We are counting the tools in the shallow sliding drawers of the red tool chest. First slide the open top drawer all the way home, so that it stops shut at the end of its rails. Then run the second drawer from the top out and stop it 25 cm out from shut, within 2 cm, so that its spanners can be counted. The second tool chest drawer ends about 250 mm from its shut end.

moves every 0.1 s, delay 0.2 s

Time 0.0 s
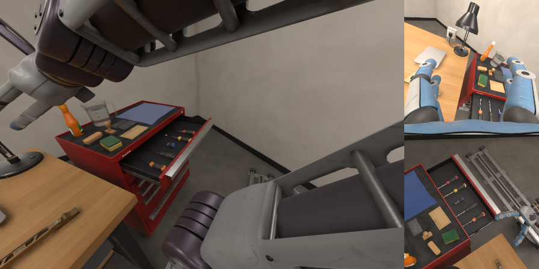C533 R416521321415536538524461589126t518426647i518574647m482574647r482426647e551487250

hold
R496505504498501499500t500504500i500496500m500496500r500504500
R491512510495502498500t500507500i500493500m500493500r500507500
R484523519490504497500t500510500i500491500m500491500r500510500
R479532526486507496500t500510500i500490500m500490500r500510500
R477539530484508495500t500508500i500490500m500490500r500510500
R481539530483507496500t500506500i500489500m500489500r500510500
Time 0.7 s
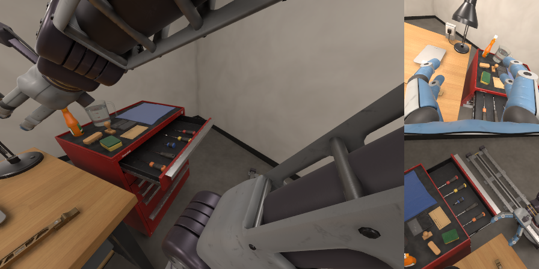C533 R411527327418543538526470592113t518435647i518565647m482565647r482436647e544483253

R488539530482506497500t500505500i500489500m500489500r500511500
R496538530482506498500t500506500i500489500m500489500r500511500
R506536532482506499500t500507500i500489500m500489500r500511500
R516534534483507501500t500508500i500489500m500489500r500511500
R525531535484507503500t500508500i500489500m500489500r500511500
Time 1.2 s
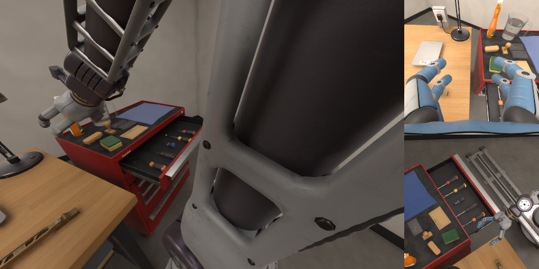C533 R405548342425559531537498593086t518446647i518548647m482548647r482452647e519474264

R532529535485508504500t500508500i500489500m500489500r500511500
R537527534486509504500t500508500i500489500m500489500r500511500
R539525532488510504500t500508500i500488500m500488500r500512500
R542524530488511505500t500509500i500488500m500488500r500512500
R544523529488512505500t500510500i500488500m500488500r500512500
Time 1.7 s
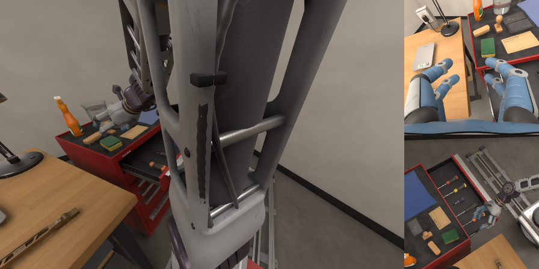C533 R420564360425562524548526584057t518459647i518532647m482532647r482468647e505472274

R545523527488512506500t500511500i500488500m500488500r500512500
R546523525489512506500t500511499i500494499m500494499r500506499
R547523523488513506500t500511499i500495499m500495499r500505499
R548523521488513506500t500511500
R548523520487513506500t500503499i500493498m500493498r500507498
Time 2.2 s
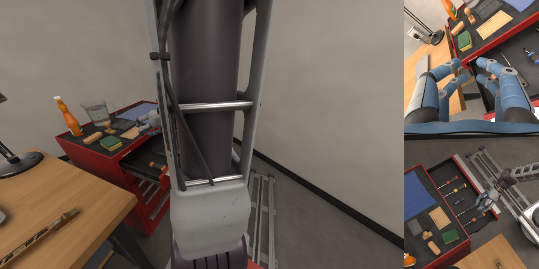C533 R444576374424559527560548564025t518475647i518516647m482516647r482483647e501472288

R549523518487513507500t500513494i500477490m500477490r500523490
R549524517487513507500t500502500i500501500m500501500r500499500
R548525517487514507500t500503500i500498500m500498500r500502500
R547526517486513507500t500510497i500489495m500485493r500515493
R547526517486513507500t500499501i500507502m500506502r500494502
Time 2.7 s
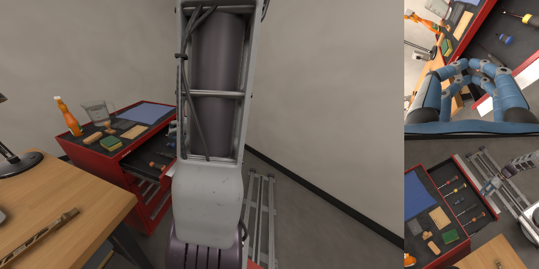C533 R469588384423556531564568536003t518487645i518506643m482508644r482492644e507476307

R546528518486512507500i500511504
R544530518486511507500i500511504
R540532521486510505500t500498501
R537534524486509504500
R532535528487508503500
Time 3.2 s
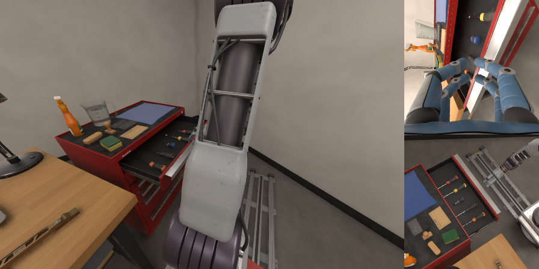C533 R493603393423554534558581503012t518486646i518514646m482514646r482486646e522485326

R527534530488507501500
R518528527491505500500
R511520521494503499500
R504511512
R501504505499501500500
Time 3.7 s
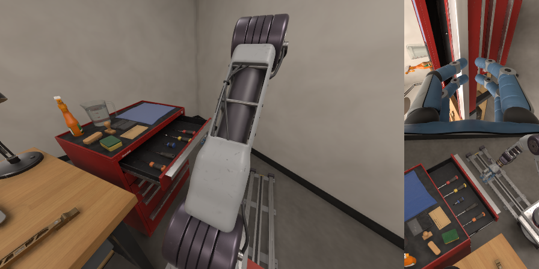C533 R507619407425558531554582480013t518485646i518514646m482515646r482485646e533500343

hold
hold
R499499500
R493499501t500503500i500496500m500497500r500503500
R486499503t500504500i500495500m500496500r500504500
R481499505t500504500i500495500m500496500r500504500
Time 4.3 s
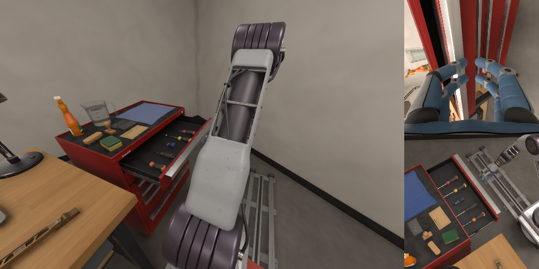C533 R508621409425559531554581478013t518485646i518514646m482515646r482485646e534502346

R480500506t500504500i500495500m500496500r500504500
R478500508501500501500t500504500i500495500m500496500r500504500
R474500510t500503501i500495500m500496500r500503501
R465501514501500502500t500501502m500495500r500501502
R458502517t500502499i500490495m500491496r500505498
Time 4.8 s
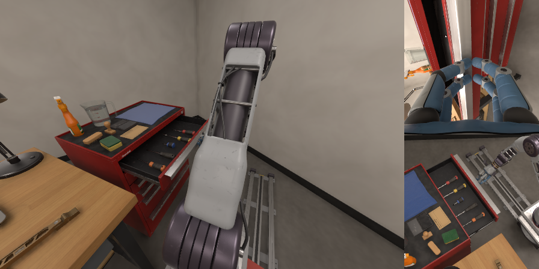C533 R499620412425558531554581478000t518494645i518508647m482509646r482494645e529502347

R453502519500500502500t500516491i500470482m500472484r500523486
R451501519501500503500t500527482i500456467m500458469r500538471
R451501519t500530479i500453461m500455463r500541466
R452501519501500502500
R452500520501500503500
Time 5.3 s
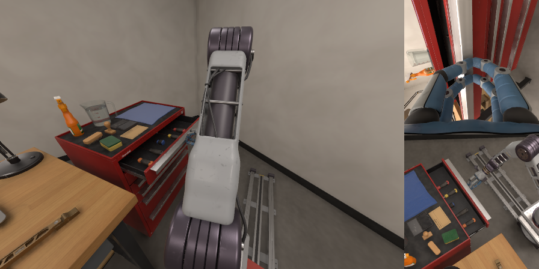C533 R479620420423555532551583479000t518498644i518507647m482507646r482497644e518504352

R452500519501500503500t500527480
R455500518501500502500r500539468
R461500515501500502500
R469500512
R476500510
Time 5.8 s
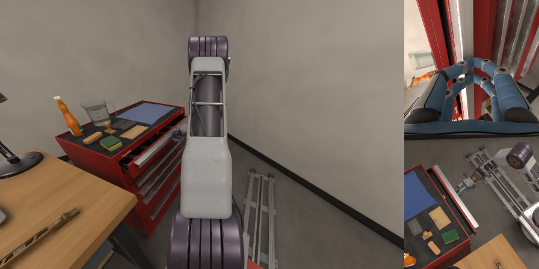C533 R455621430421552533548585480000t519499644i518507647m482507646r482498644e504508358

R482500507500500501500
R486500506
R488500505
R491500504
R495500502
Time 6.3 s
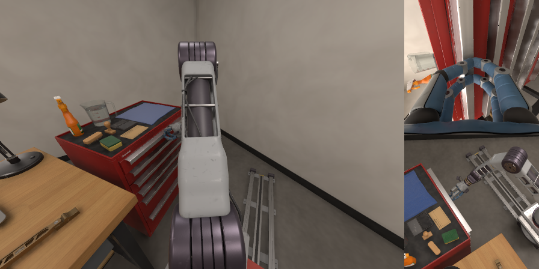C533 R444621434420551533547586481000t519499644i518507647m482507646r482498644e497510360

hold
hold
R504502499501500501500t500522484i500457467m500460469r500534473
R510506497502500502500t500502496i500480487m500482488r500511491
R517514494502500504500t500478502i500513498m500513499r500481501
R519522493502500505500t500474503i500526500m500526501r500470503
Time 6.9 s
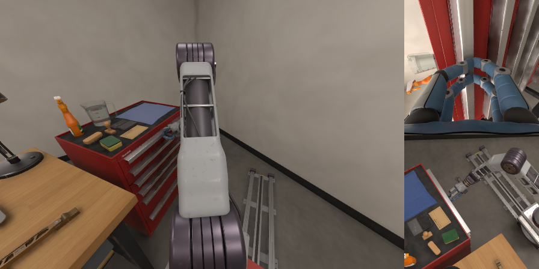C533 R442621435420550533546587481000t519499644i518507647m482507646r482498644e496511360

R515529495502500505500t500475503
R507533499502500505500r500483502
R497534502502500506500
R490531505502500506500
R485523506502500504500
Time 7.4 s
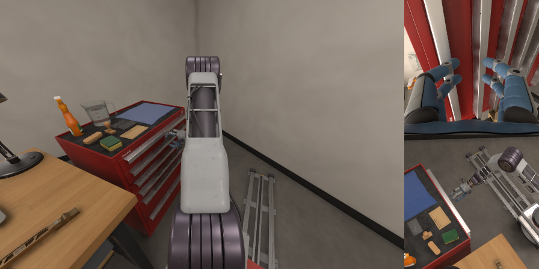C533 R449632432416542535539591484045t519469646i518530646m482530647r482470647e502521367

R483515507
R484508507
R486505506
R488503505
R490503504
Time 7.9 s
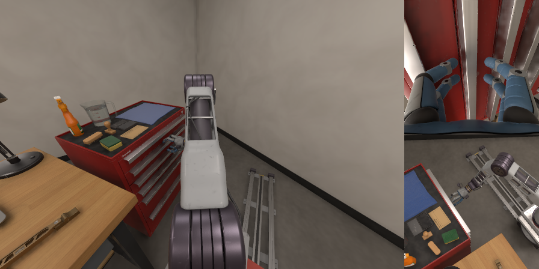C533 R442643435414536535534593486048t519467646i518532647m482532647r482468647e498533374

hold
R498500501500500501500
hold
R500500500
Rt500501500i500498500m500498500r500502500
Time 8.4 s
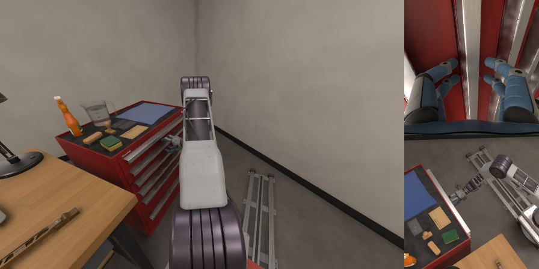C533 R438644437414536535533593486048t519467646i518532647m482532647r482468647e495535375

Rt500505500i500495500m500494500r500506500
Rt500508500i500492500m500491500r500509500
Rt500510500i500490500m500489500r500511500
Rt500511500i500489500m500489500r500511500
Rt500510500i500489500m500494500r500506500
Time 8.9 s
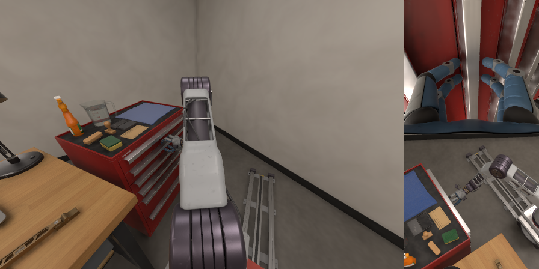C533 R438644437414536535533593486037t519474646i518526647m482526647r482474647e495535375

Rt500499500i500495500m500494500r500501500
Rt500506498i500491497m500490497r500511497
Rt500520491i500473487m500471486r500530486
Rt500533483i500459474m500458473r500545472
R501501499t500534480i500455469m500455468r500547468
R507502497t500530483i500456469m500455468r500543472
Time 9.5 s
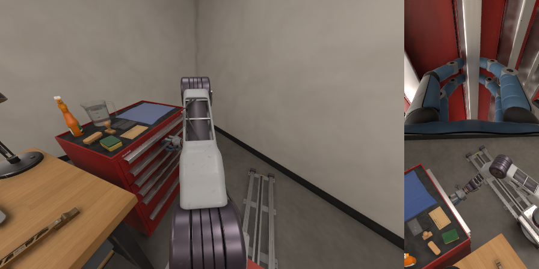C533 R438644437413535536533594487020t519481646i518517647m482517647r482481647e495535375

R513503494m500456468
R519503492i500458470m500457469
R523502490
R529502487498501495500
R535503485497501493500
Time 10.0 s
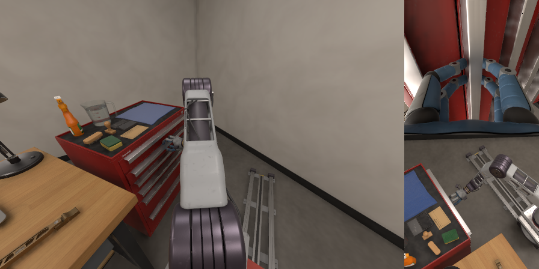C533 R440643437412532536530595488012t519486643i518514646m482514646r482485644e497536375

R541503483496500492500t500524487i500459471r500538477
R545503482496500490500
R546503481495500489500
R546502481495501489500
R546502481495501488500
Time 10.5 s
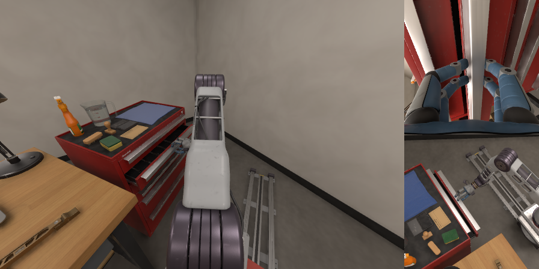C533 R457643429413533536531594488009t519489642i518514645m482514645r482488641e509532374

R546502481495500487500t500523488i500458470r500537479
R544502482495500487500
R542502483495500488500
R537502486495501488500t500521490i500456469m500455468r500537481
R531502488495501488500
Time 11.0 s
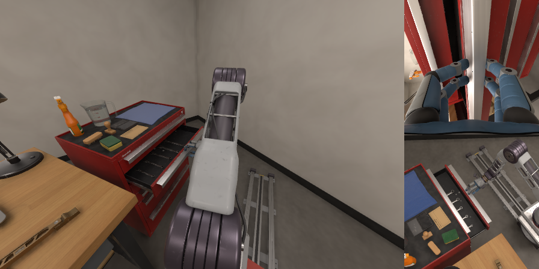C533 R479642420415540535537592485010t519490641i518517646m482516646r482488640e525527368

R522502492
R515502495i500454467m500453466r500536482
R508503498496500490500
hold
Rt500520491m500453465r500535483
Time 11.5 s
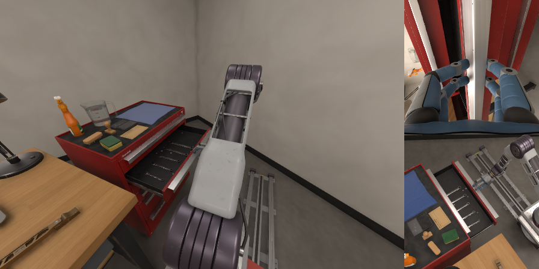C533 R493642414417543534540590483011t519491640i518518647m482517647r482488640e535525364

hold
Rt500515494i500462477m500461476r500528489
R502503500496501490500t500505499i500485495m500485495r500510498
R502503500496501489500t500500499i500499501m500499501r500501501
R501503501t500500499i500499500m500499500r500501501
R500503501496500491500t500501500i500499499m500499499r500501500
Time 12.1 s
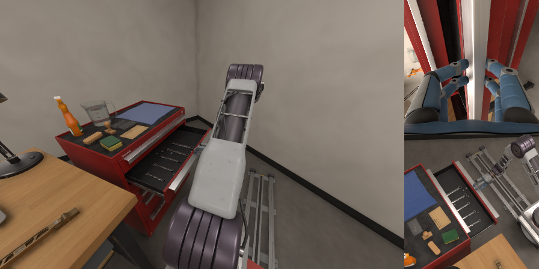C533 R494642414418545534542589483015t518489641i518519648m482519648r482487641e535524364

Rt500501500i500499498m500499498
R501503500498500495500t500500501i500500498m500500498r500501499
R504503499498500496500t500492502i500505498m500505498r500494501
R509503497t500483505i500511498m500512498r500486503
R516501494499500497500t500476505i500516498m500517498r500478504
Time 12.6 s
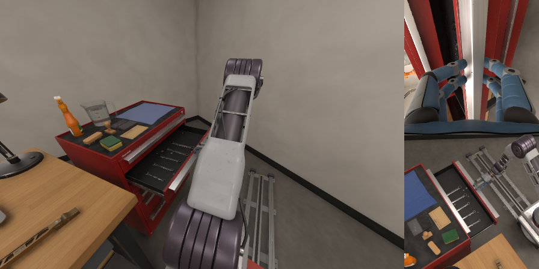C533 R495643414422553533549585480022t518485641i518523648m482522648r482482642e533520362

R522498491499500498500t500477503i500514499m500514499r500479503
R527494488499500498500i500511500m500511500r500485501
R531492487499500498500t500491500i500509501m500509501r500490501
R529489488499500498500t500493500i500510501m500510501r500490500
R523489490499500498500t500491500i500510500m500510500r500489500
